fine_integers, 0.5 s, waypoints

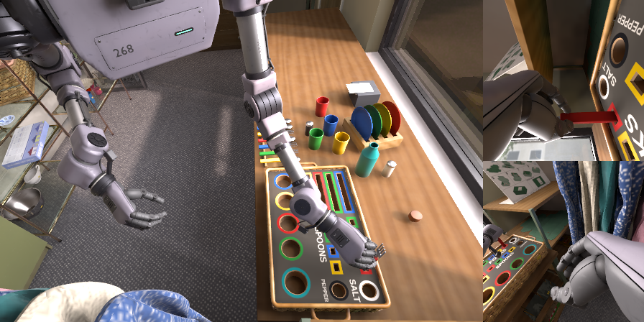R 177 -156 273, 9 72 -69, 96 -25 -14, 26, tips 15 26 125, 22 67 125, 5 67 125, -13 68 122, -33 68 109. L 537 283 150, 47 70 -53, -88 40 -26, 2, tips 15 -35 124, 22 -60 125, 5 -45 63, -12 -43 55, -28 -40 51. Base. Camera 603 -73 851, -60 24 -77, 48 87 -9
17659,-15580,27309,-19863,-14428,-7209,2614,1522,2603,12452,2230,6742,12532,500,6691,12540,-1262,6779,12181,-3253,6833,10946,53738,28349,14950,-12954,17230,3915,227,1465,-3518,12409,2159,-5993,12526,500,-4497,6251,-1183,-4336,5542,-2766,-3975,5096,0,0,0

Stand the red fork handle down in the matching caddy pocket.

17665,-15574,27314,-19862,-14427,-7209,2583,1528,2563,12450,2227,6718,12557,500,6719,12543,-1298,6769,12185,-3238,6838,10943,53731,28370,11310,-12997,17213,3817,0,2046,-5912,11459,1965,-3660,11441,500,-4468,6302,-1163,-4345,5542,-2745,-3983,5089,-32,18,1
